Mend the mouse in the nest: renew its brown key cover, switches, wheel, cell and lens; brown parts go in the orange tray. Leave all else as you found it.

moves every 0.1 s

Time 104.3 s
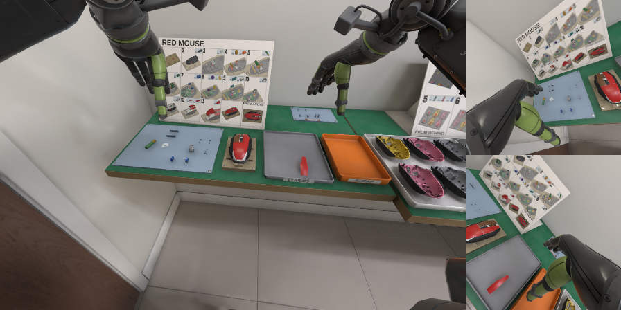C541 R558550360501600499476501597096t515488623i521606624m504606625r487607622l472604602e614540295 L463541342500600500525500403096t515512623i521394624m504394625r487393622l472396602e408519280 E486541

R499499499 L499499499
B501495496
B503484486
B505469474
B507457464
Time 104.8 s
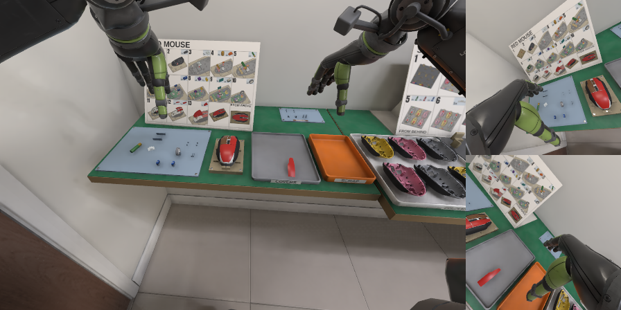C541 R558550360501600499476501597096t515488623i521606624m504606625r487607622l472604602e613540296 L464541342501600500525500403096t515512623i521394624m504394625r487393622l472396602e407519279 E486541

R507501501 B508452460
B507453461
B506461467
B504475478
B502490491
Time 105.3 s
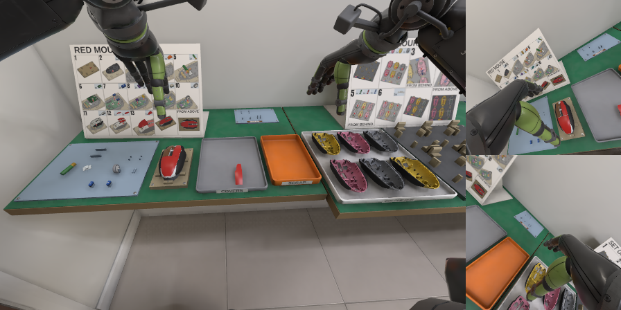C541 R557550359500600499476501597096t515488623i521606624m504606625r487607622l472604602e611540294 L462541341500600500525500403096t515512623i521394624m504394625r487393622l472396602e405519279 E486541

hold
hold
hold
hold
hold
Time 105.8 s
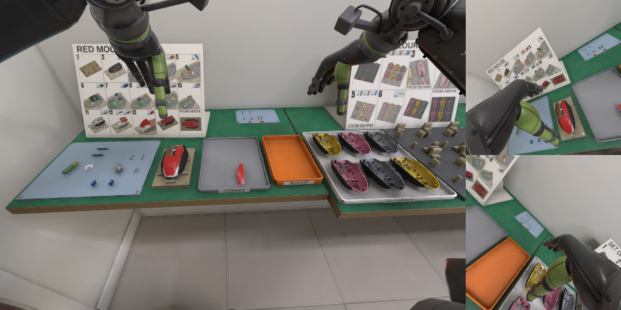C541 R558550360500600499476501597096t515488623i521606624m504606625r487607622l472604602e614540294 L463541342500600500525500403096t515512623i521394624m504394625r487393622l472396602e408519280 E486541

hold
hold
L498499498
hold
L500498499
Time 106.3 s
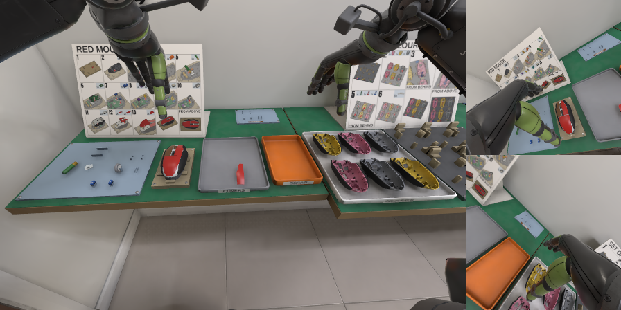C541 R558550360501600499476501597096t515488623i521606624m504606625r487607622l472604602e614540295 L463541342500600500525500403096t515512623i521394624m504394625r487393622l472396602e408519280 E486541

R500495499e500496500 L500495499e501496500
R499489499e500490500 L499489499e500490500
R499482499e500483500 L499483499e500483500
R499477499e500480500 L499477499e501479500
R499472498e498478502 L499473498e502477500
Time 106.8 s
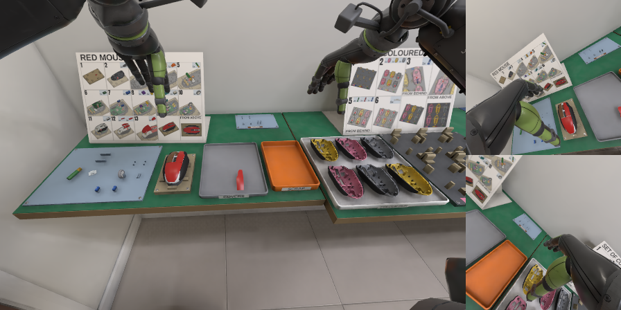C541 R558549360501600499476501597096t515488623i521606624m504606625r487607622l472604602e614541295 L463540342500600500525500403096t515512623i521394624m504394625r487393622l472396602e408520280 E486541

R499474498e499478501 L499475498e501478500
R499476499e500478500 L499476499e501479501
R500478499e500479500 L499478499e501479501
R499477499e500479500 L499478499e501479500
R499480499e500481500 L499480498e500480500
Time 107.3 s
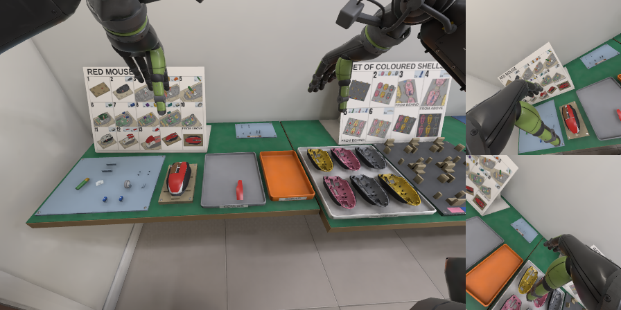C541 R558548360500600499476501597096t515488623i521606624m504606625r487607622l472604602e613540295 L463539342500600500525500403096t515512623i521394624m504394625r487393622l472396602e408519280 E486541

R499479498e500481500 L499480498e500481501
R499478498e500479500 L499478499e500480501
R499477499e500478500 L499477499e501478500
R499478499e500479500 L499478499e501479500
R500479498e500481500 L499480498e500481501
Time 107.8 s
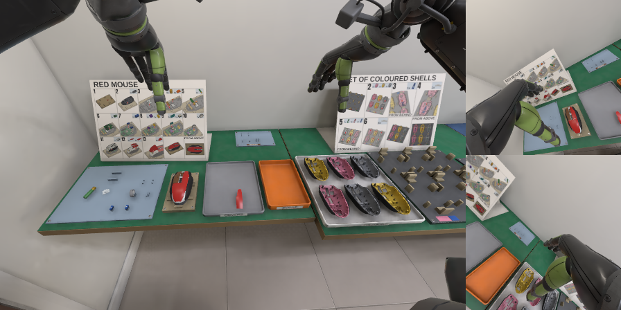C541 R558548360500600499476501597096t515488623i521606624m504606625r487607622l472604602e613540295 L463539342500600500525500403096t515512623i521394624m504394625r487393622l472396602e408519280 E486541

R500479498e501480500 L499480498e500480501
R499481499e501480499 L499482499e499480501
R499487499e502484498 L499487499e499484501
L499494498
R499498498
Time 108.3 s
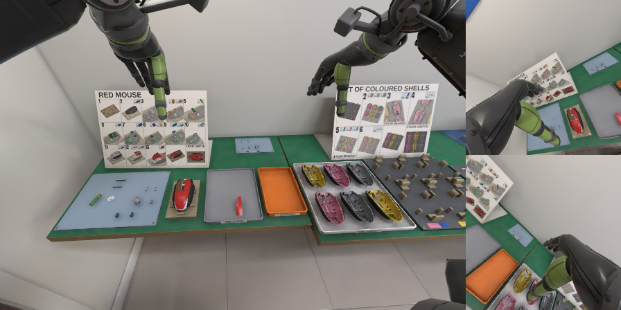C541 R558551360501600499476501597096t515488623i521606624m504606625r487607622l472604602e614540294 L463541342500600500525500403096t515512623i521394624m504394625r487393622l472396602e408519280 E486541

hold
hold
hold
E501501
E515507
E537518
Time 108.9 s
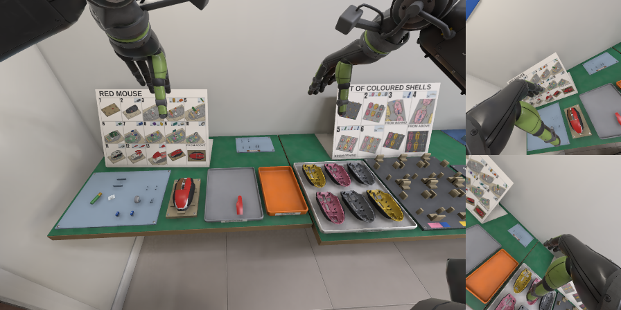C542 R559550359500600499477501597096t515488623i521606624m504606625r487607622l472604602e615540293 L464541342500600500524500403096t515512623i521394624m504394625r487393622l472396602e408519281 E487541

E555527
E554527
hold
hold
hold
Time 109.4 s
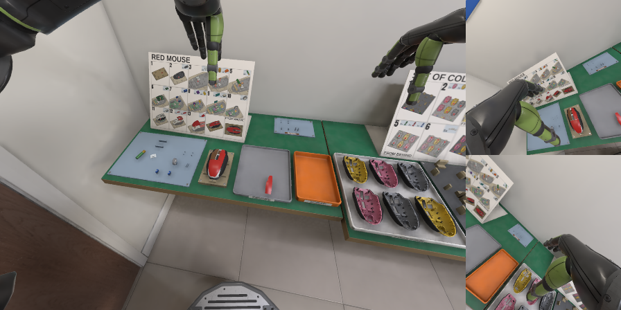C548 R587548344500600499499501600096t515488623i521606624m504606625r487607622l472604602e626538267 L490538349500600500502500400096t515512623i521394624m504394625r487393622l472396602e422517301 E500548

hold
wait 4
Ri498500500m500487500r500495501
Ri496500500m500461491r500472499l501485506
Ri495500500m501443468r501440477l505454502
Rm502452453r502440452l507436478
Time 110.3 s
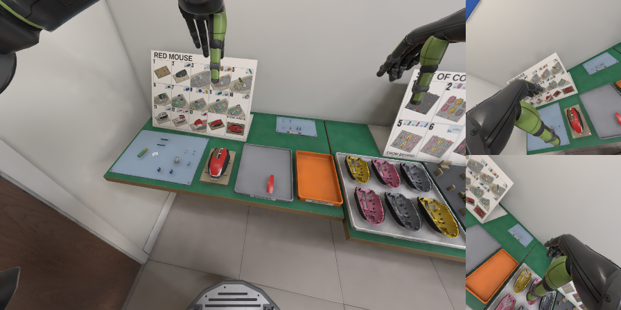C548 R587548344500600499500501600084t515488623i518606624m504568616r486576620l473587609e626538267 L491538349500600500501500400096t515512623i521394624m504394625r487393622l472396602e423517302 E500548

Ri498500500m502475459r504464447l506451454
Rr503491465l504479458
Rm501499492r500500487l501499476
Rm500500498l500501492
Rl500501497
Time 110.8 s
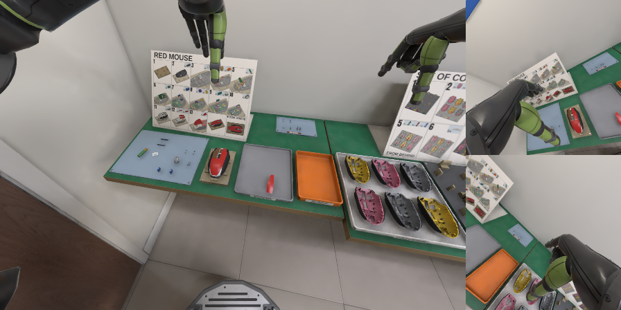C548 R587548344500600499500501600072t515488623i516605624m506544574r490540567l478539561e626538267 L491538349500600500501500400096t515512623i521394624m504394625r487393622l472396602e423517302 E500548

Rr500500499 Li501500500r500505501
Lm501500500r500528499l501515506
Li502500500m502500500r501560478l505546502
Lr502560452l507564478
Lr504537447l506549454
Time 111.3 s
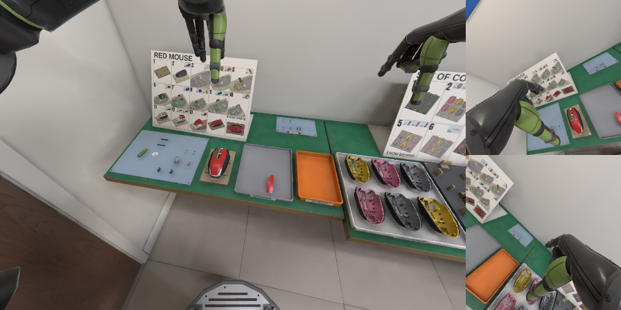C548 R587548344500600499500501600072t515488623i516605624m506544575r490540566l478539560e626538267 L491538349500600500501500400096t515512623i523395624m506394625r488451602l475440605e423517302 E500548

Ll503521458
Li501500500l500501478
Lr500499497l500499493
L499499499l500499497
L499500499500501500500r500500499l501500497
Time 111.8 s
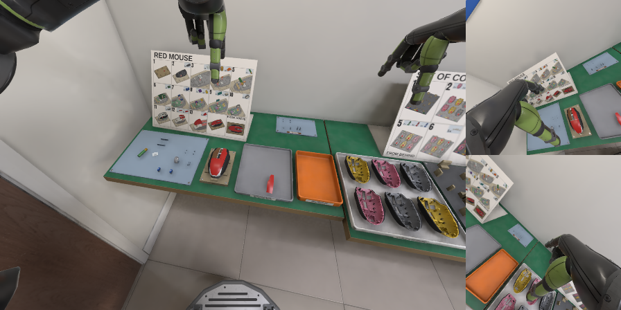C548 R587548344500600499500501600072t515488623i516605624m506544575r490540566l478539560e626538267 L491538349500600500501500400096t515512623i524395624m506394625r490460567l478461561e423517302 E500548

L500501499499504501500e501506503
L500503500498508501500e501512506
L500505502497511501500e501517508
L499507503497514502500e500521509
L497510504497517502500e501527511
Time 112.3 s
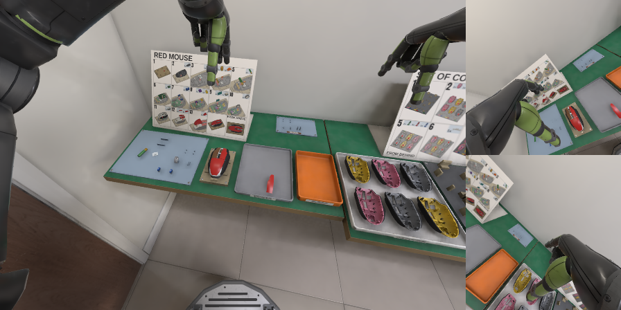C548 R587547344500600499500501600072t515488623i516605624m506544575r490540566l478539560e626538267 L491541350497600496482495402096t515512623i524395624m506394625r490460566l479461560e423523305 E500548

L495512505497520501500e499533511
L492514507497521501500e499537510
L488517509497522501500e501539509
L485521512498523500500e500543507
L480525513498523499500e500545505
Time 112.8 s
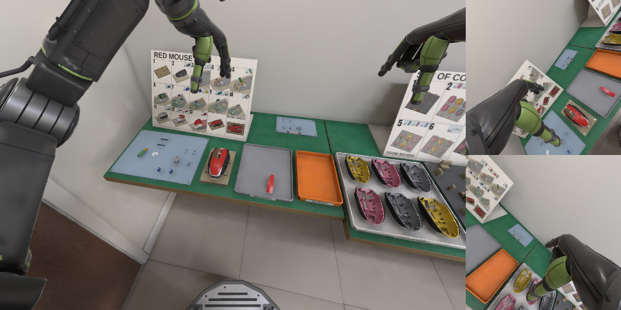C548 R587548343500600499500501600072t515488623i516605624m506544575r490540566l478539560e626538267 L486551356493600493445490417096t515512623i524395624m506394625r490460566l479461560e422543310 E500548

R499498499 L475529514499522499500e499548501
L471534515500521498500e500550498
L469539514501520498500e500549495
L467542512501518497500e499547491
L464546510501517497500e498545488
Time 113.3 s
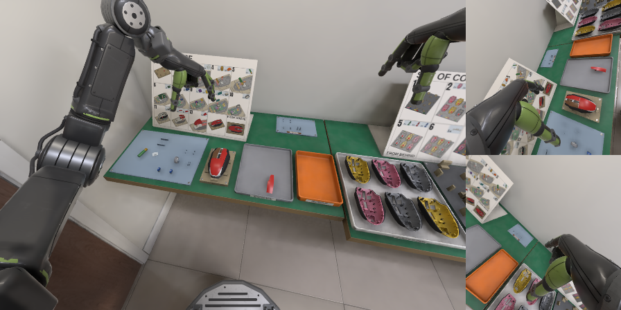C548 R588547343500600499500501600072t515488623i516605624m506544575r490540566l478539560e626538266 L470571363496600495419494442096t515512623i524395624m506394625r490460566l479461560e422569308 E500548

L464548507502515498500e498541487
L465548503502513498500e499538485
L467546500502511498500e500534485
L470542498502510498500e499529485
L473538496501508499500e499524486
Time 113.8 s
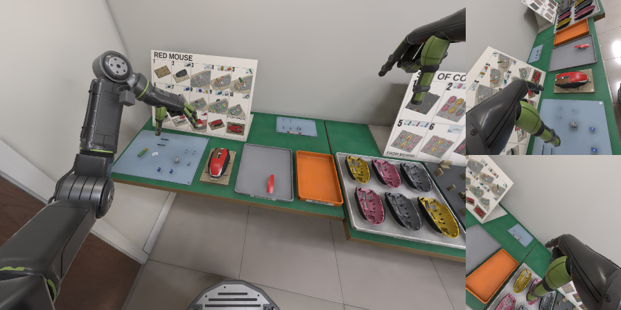C548 R588547343500600499500501600072t515488623i516605624m506544575r490540566l478539560e627538266 L453596365499600499408499461096t515512623i524395624m506394625r490460566l479461560e421589300 E500548

L478531495501506499500e499518488
L483524495501504499500e500514490
L488516496501503500500e500509494
L494507497
L498502498
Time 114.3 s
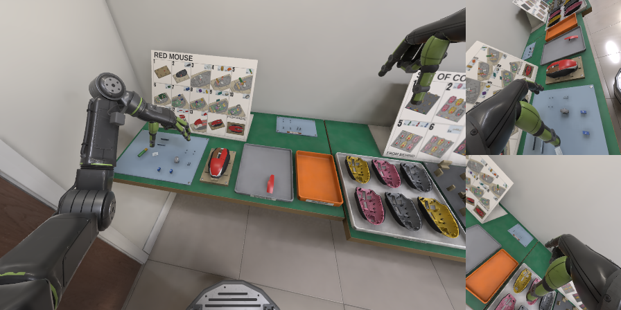C548 R588547343500600499500501600072t515488623i516605624m506544575r490540566l478539560e627538266 L446606363500600500406500467096t515512623i524395624m506394625r490460566l479461560e420596295 E500548

hold
hold
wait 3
L499498499
L499497498
hold
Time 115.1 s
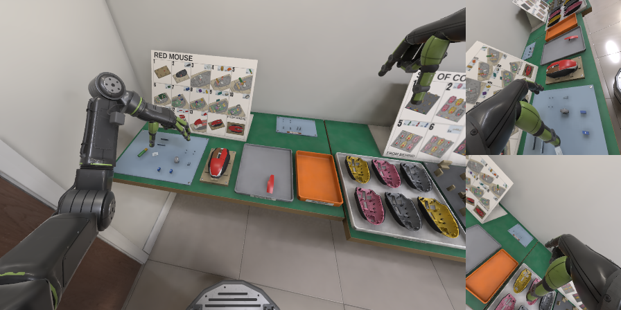C548 R588547344500600499500501600072t515488623i516605624m506544575r490540566l478539560e626538266 L446605363500600500406500467096t515512623i524395624m506394625r490460566l479461560e420596295 E500548

L499499499
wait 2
R498499499
R493501500500500502500
R486503502500499506500
R478505504499499509500
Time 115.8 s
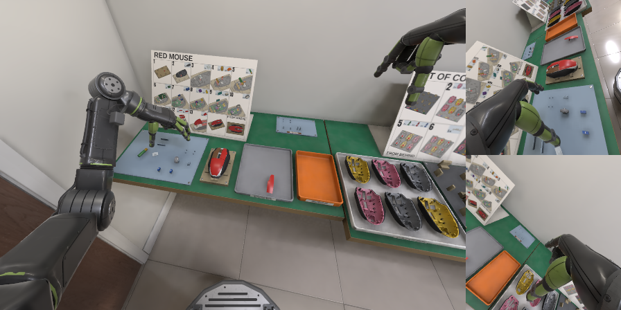C548 R585548344496600499499501600072t515488623i516605624m506544575r490540566l478539560e626538267 L446606363500600500406500467096t515512623i524395624m506394625r490460566l479461560e420596295 E500548

R471507505498498512500
R463509505497498516500
R455510504496499520500
R448511502494499524500
R443510500491500528500
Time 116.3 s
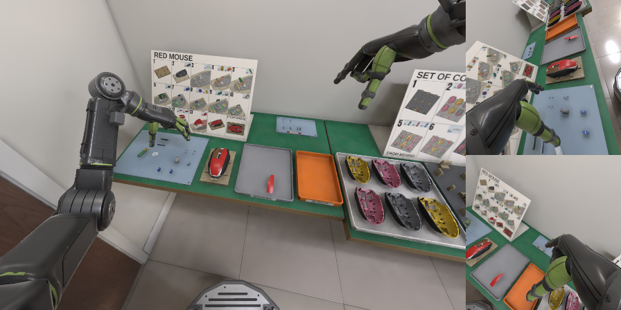C548 R563554347465593491495507600072t515488623i516605624m506544575r490540566l478539560e624541273 L446606363500600500406500467096t515512623i524395624m506394625r490460566l479461560e420596295 E500548

R440508498488501531500
R437504496484502534500
R436500493480504538500e490523518
R437496492475505541500e489527516
R442492492469506543500e487530517
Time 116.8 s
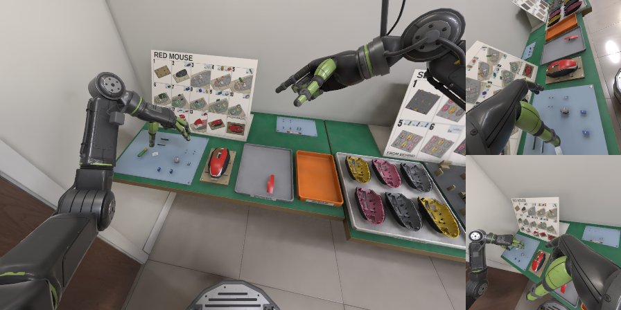C548 R528554344416547472488535593072t515488623i516605624m506544575r490540566l478539560e620551281 L446605363500600500406500467096t515512623i524395624m506394625r490460566l479461560e420596295 E500548

R450487496463507544500e487534514
R459485501457508545500e486536512
R468486507451509545500e486539508
R479490515446509546500e485542505
R490497523442509546500e484544501
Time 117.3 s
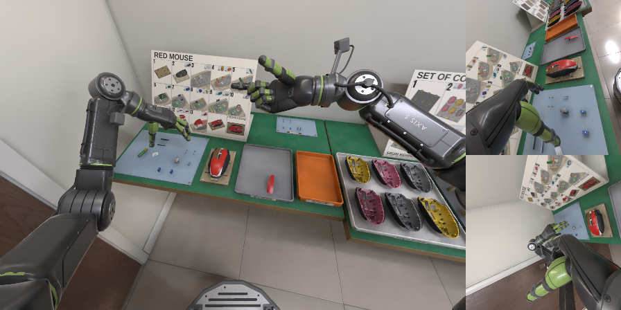C548 R507544347414451490453573549072t515488623i516605624m506544575r490540566l478539560e612570287 L446606363500600500406500467096t515512623i524395624m506394625r490460566l479461560e420596295 E500548

R502506532439509547500
R513505540440510547500
R523502546444512545500
R527504547448512542500
R527515542450511540500
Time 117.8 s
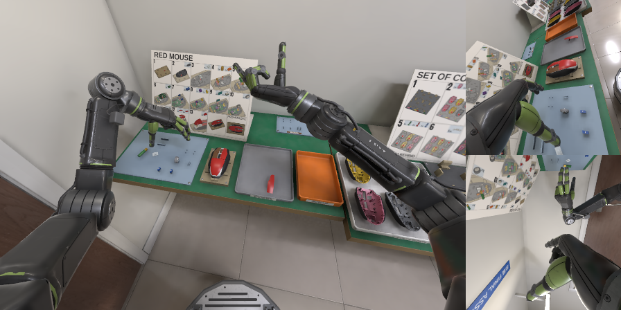C548 R517546372477436574406533499072t515488623i516605624m506544575r490540566l478539560e605586287 L446605363500600500406500467096t515512623i524395624m506394625r490460566l479461560e420596295 E500548

R524529535449511539500e486512504
R518540527449510537500e486512504
R510549516449508534500e486511504
R503554504450508532500e487510504
R496555492451507529500e487509503
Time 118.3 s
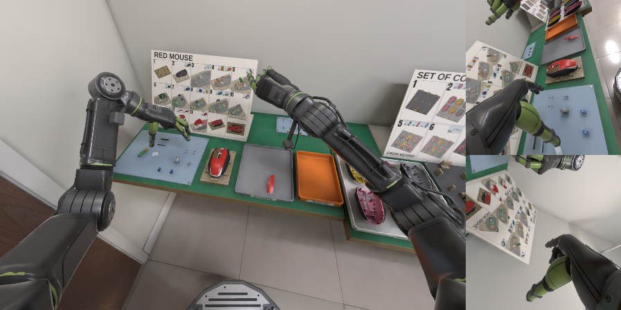C548 R526572385511523597406471517072t515488623i516605624m506544575r490540566l478539560e598591288 L446606363500600500406500467096t515512623i524395624m506394625r490460566l479461560e421596295 E500548

R491551483453506525500e488507504
R489539476457505520500
R490526472462505515500
R491512470468504510500
R493506469472504506500e496489510
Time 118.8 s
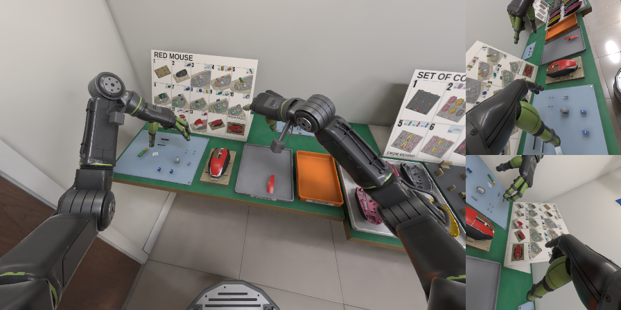C548 R521593371500585553421467552072t515488623i516605624m506544575r490540566l478539560e593593291 L446605363500600500406500467096t515512623i524395624m506394625r490460566l479461560e421596295 E500548

R495502469475503504500e498488509
R497500471477503503500e498489508
R498499472480502501500
R499498475483502500500
R500497477485502500500
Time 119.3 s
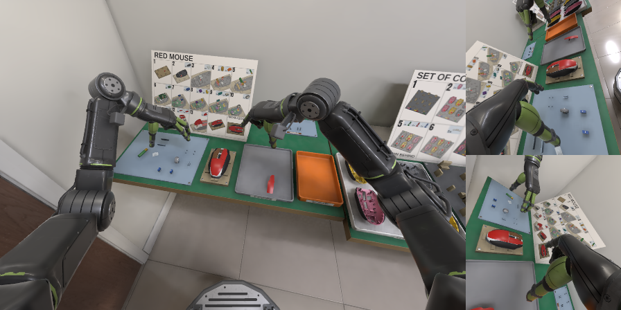C548 R519595355498599516425488566072t515488623i516605624m506544575r490540566l478539560e592588295 L446606363500600500406500467096t515512623i524395624m506394625r490460566l479461560e421596295 E500548

R500497480488501499500
R501497484490500499500
R501497489493500499500
R501498493496501499500
R500499496
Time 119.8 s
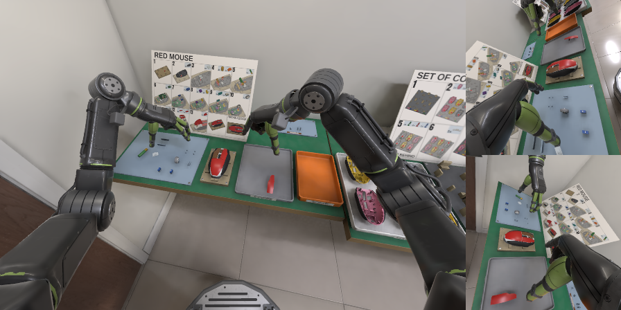C548 R520594347500600501426500568072t515488623i516605624m506544575r490540566l478539560e592586296 L446606363500600500406500467096t515512623i524395624m506394625r490460566l479461560e421596295 E500548

hold
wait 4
R501498498
hold
hold
R499500499t500501500i500499500 L500500499t500499500i500501500m500501500
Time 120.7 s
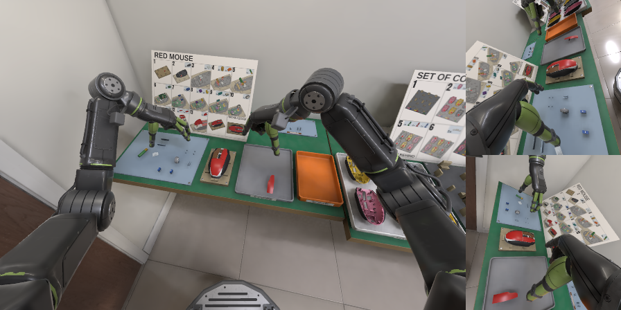C548 R520594346500600500427500568072t515488623i516605624m506544575r490540566l478539560e592586296 L446606363500600500406500467096t515512623i524395624m506394625r490460566l479461560e421596295 E500548

R491504503501500500500t500512501i499489501 L500509499t500495501i500508501m500505500e496503497
R480508508503500500500t500511501 L500518499i500508501e492505493
R468514513506499499500t500514500i500485496 L500523498t500492501i500507501m500505500e493507492
R459518517507499498500t500511494i500486489 L500521498m500505500
R455521519508500498500t500513487i501485483 L500512499t500498500i500501500m500501500
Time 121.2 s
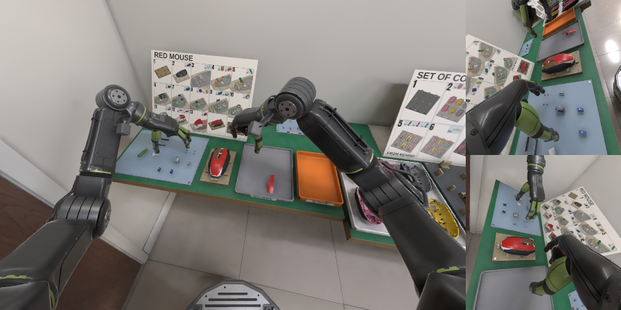C548 R508600352502600507426497567046t515504623i515586621m506544575r490540566l478539560e582588300 L447615363500600500406500467087t515504624i524403626m506400625r490460566l479461560e418599292 E500548

R455521519509500499500t501512484i501492489 L501503499t500492501i500504500m500504500r500499499l500500499
R455521519509500499500t500505491i501497493 Lt500499500i500499500m500501500r500499500l500499500
R457520518508500499500t500502496i500501500 Li500499500m500503500l500499500
R465516514507500499500t499504499i500496499m500500499r500500499l501500499 Lr500500501l500500501
R476511510506499499500t500502497i500499499m500500499r500500501 Lt500502500
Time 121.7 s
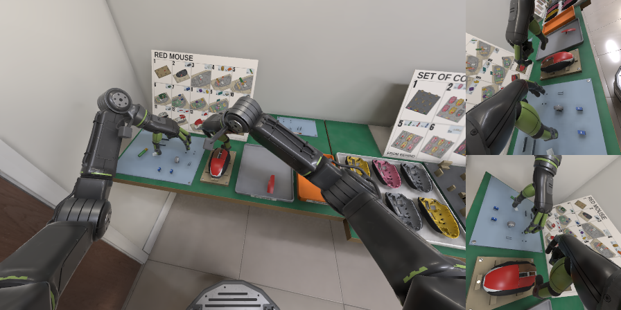C548 R485611363505598520426490566031t516515609i516578609m506544574r490540566l478539560e564591303 L447616363500600500406500467083t515502624i524404626m506403625r490459566l479460560e418599291 E500548

R488505505t500505500i501494498r500500499
Rt501512496i502489496m500500497r500500497l500500497
R501499499t501499499i500501500m500500501r500501500l500500501
Rt500496499i499505501m500500501r500500501l500500501
Rt500493500
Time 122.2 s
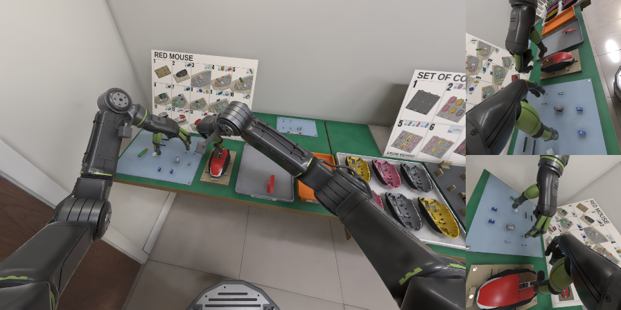C548 R482612364505597523425488565024t516519607i517574607m506544574r490540565l479539559e561591303 L447616363500600500406500467084t515503625i524404626m506404625r490460566l478461560e418599291 E500548

hold
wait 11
L502499499
hold
hold
hold
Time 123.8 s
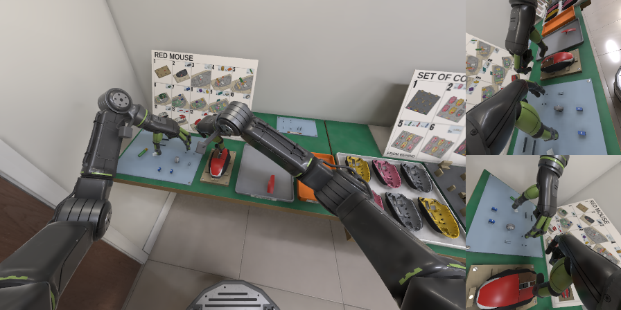C548 R482612364505597523425488565029t516517607i516577608m506544574r490540566l479539560e562591303 L447616363500600500406500467084t515503625i524404626m506404625r490460566l478461560e419599291 E500548

R502504501t499494508i499508510 L501498499
R503508502499501499500t499493509
R503506501
hold
R501499499t500498502
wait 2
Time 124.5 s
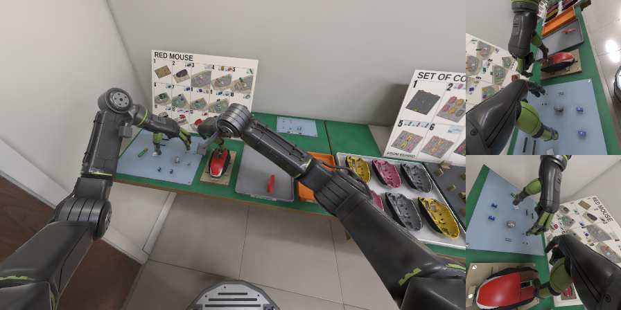C548 R482615365506597522425490566041t515508617i515585618m506544574r490540566l479539560e561592303 L447616363500600500406500467084t515503625i524404626m506404625r490460566l478461560e419599291 E500548

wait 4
R501501499
R501504499501499500500
R501506499
R501505499
hold
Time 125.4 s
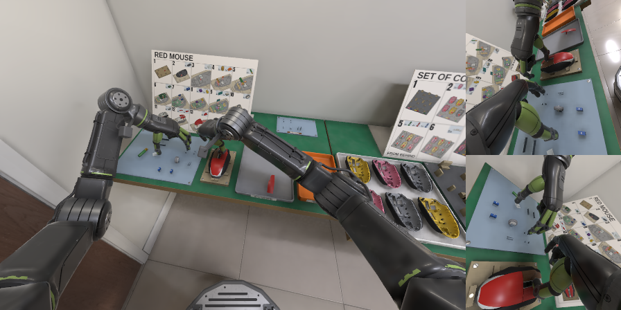C548 R482617365506597523425489565041t515508617i515585618m506544574r490540566l479539560e562593302 L447616363500600500406500467084t515503625i524404626m506404625r490460566l478461560e419599291 E500548

hold
hold
hold
hold
hold
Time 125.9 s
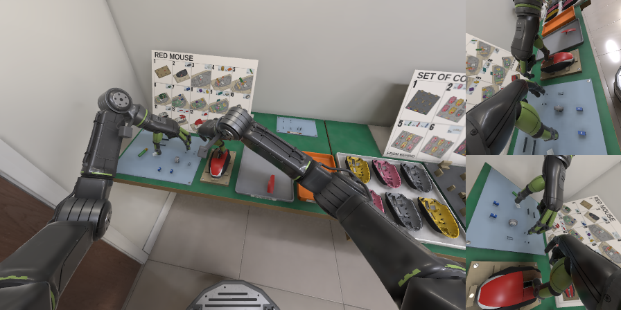C548 R482617365506597523425489565041t515508617i515585618m506544574r490540566l479539560e562593302 L447616363500600500406500467084t515503625i524404626m506404625r490460566l478461560e419599292 E500548

hold
hold
hold
Rt500500501
R500501499
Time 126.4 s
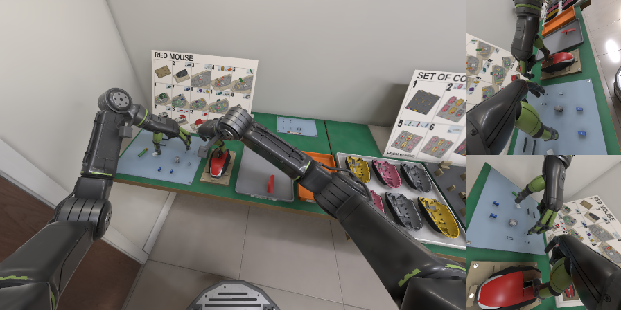C548 R482617365506597523425489565041t515508617i515585618m506544574r490540566l479539560e562593302 L447616363500600500406500467084t515503625i524404626m506404625r490460566l478461560e419599292 E500548

R498501500
R497500500
R497500500
R497499500
R499498499501500502500
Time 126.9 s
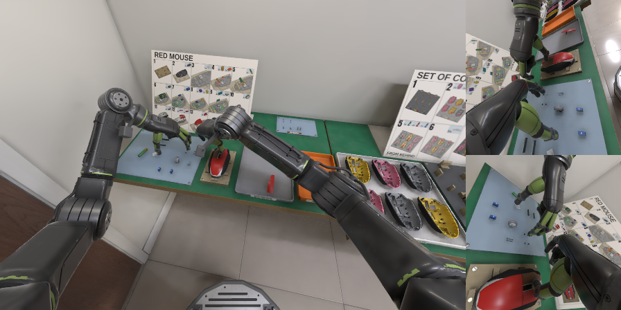C548 R481617365506597523425490565043t514506618i515585618m506544574r490540566l479539560e560592303 L447616363500600500406500467084t515503625i524404626m506404625r490460566l478461560e418599292 E500548

R500497499501500505500t501503499
R502496499502500510500
R504495498503500515500t502504499
R506494498504500518500
R507493498504500520500e522517484
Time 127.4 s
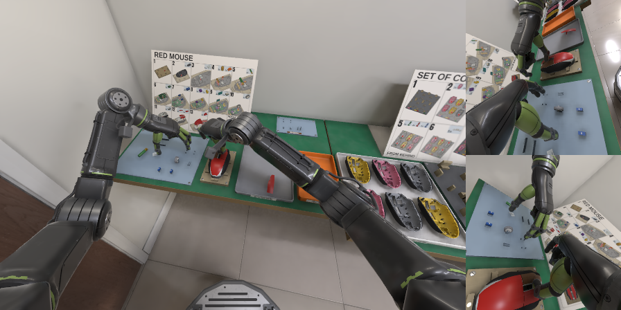C548 R482616365488596526428473564042t515508617i515585618m506544574r490540566l479539560e566598298 L447616363500600500406500467084t515503625i524404626m506404625r490460566l478461560e418599291 E500548

R507493498504500520500e521516483
R507494498504500518500t501503499
R505495498503500514500
R504496498502500509500
hold
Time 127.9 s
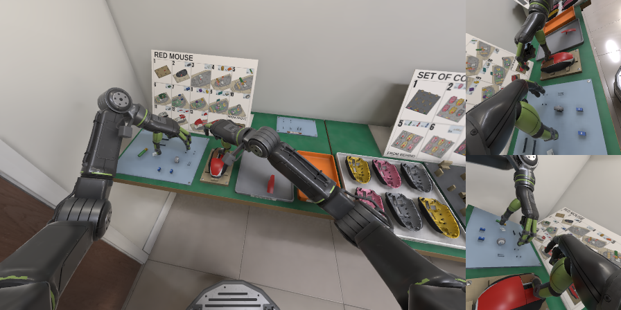C548 R483613365461587531439451562040t515509617i515585618m506544574r490540566l479539560e574605290 L447615363500600500406500467084t515503625i524404626m506404625r490460566l478461560e418599291 E500548

Rt500501499
Rt499498500
hold
hold
hold
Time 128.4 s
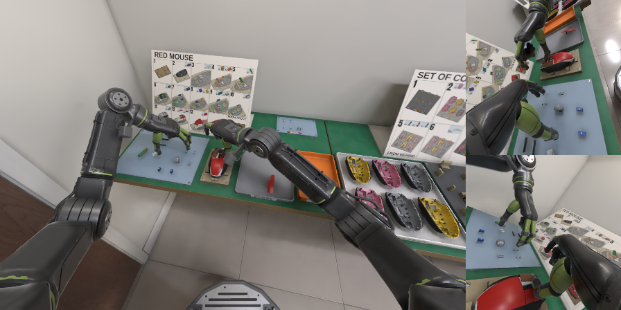C548 R484613365461587531440450562041t515509616i515585618m506544574r490540566l479539560e575605290 L447615363500600500406500467084t515503625i524404626m506404625r490460566l478461560e418599291 E500548

hold
hold
hold
R502498499t500504495i501492490
R504497499t502512490i502488490
